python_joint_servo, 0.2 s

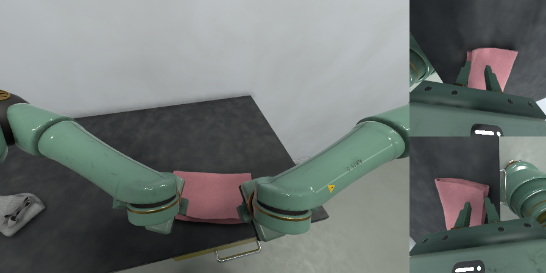R joints 94 30 -115 144 -158 101 162, 295 -115 902, 24 0 -97, -93 -27 -23, 32. L joints 91 24 -112 137 -158 104 164, 310 82 896, 26 1 -97, 94 -22 25, 32. Torso joints 330. Base. Head 0 49. Camera 147 0 1364, 66 0 -75, 0 -100 0
right.servo_j([1.634, 0.521, -2.005, 2.506, -2.751, 1.762, 2.836])
right.gripper.move(0.032)
left.servo_j([1.584, 0.416, -1.947, 2.397, -2.755, 1.809, 2.859])
left.gripper.move(0.032)
torso.move(0.330)
base.move(0.000, 0.000, 0.000)
head.move(0.002, 0.852)

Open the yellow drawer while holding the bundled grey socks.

right.servo_j([1.704, 0.642, -1.925, 2.500, -2.498, 1.687, 2.620])
left.servo_j([1.644, 0.557, -1.871, 2.424, -2.544, 1.739, 2.662])
head.move(0.003, 0.852)
